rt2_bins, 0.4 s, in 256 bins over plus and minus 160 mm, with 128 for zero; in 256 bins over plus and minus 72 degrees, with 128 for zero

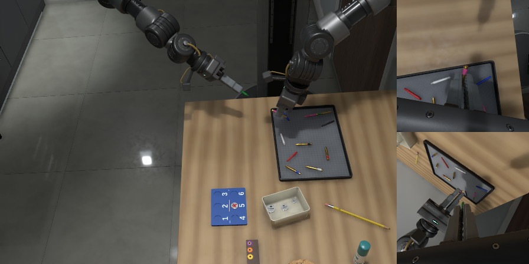R 534 -92 151, 14 81 -57, -60 -39 -70, 4. L 553 41 84, -5 -31 -95, -98 19 -1, 6. Camera 1509 87 1106, -62 -21 -75, -20 97 -10

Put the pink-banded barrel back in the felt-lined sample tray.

0 128 128 128 128 128 128 255 130 156 102 154 124 126 255
